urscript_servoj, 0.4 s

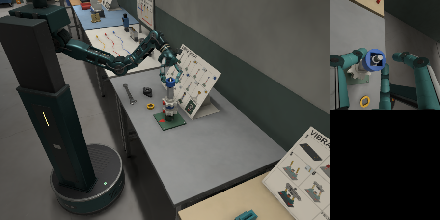R joints 75 59 78 -37 -90 136, 49 -600 259, -80 -16 -57, -29 94 16, 43, tips 0 -50 152, 24 14 153, -10 6 154. Torso joints 586. Base. Camera -900 -857 839, 76 21 -62, 27 -96 1
servoj([1.3081, 1.0301, 1.3638, -0.6442, -1.5646, 2.3769])
rq_move(181)
set_thumb([0.000, -0.050, 0.152])
set_index([0.024, 0.014, 0.153])
set_middle([-0.010, 0.006, 0.154])
set_torso([0.586])
set_base([0.000, 0.000, 0.0000])

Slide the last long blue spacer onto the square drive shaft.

servoj([1.3078, 0.9932, 1.3706, -0.6446, -1.5406, 2.3953])
rq_move(207)
set_thumb([0.000, -0.037, 0.150])
set_middle([-0.002, 0.001, 0.150])
set_base([0.000, 0.000, 0.0002])
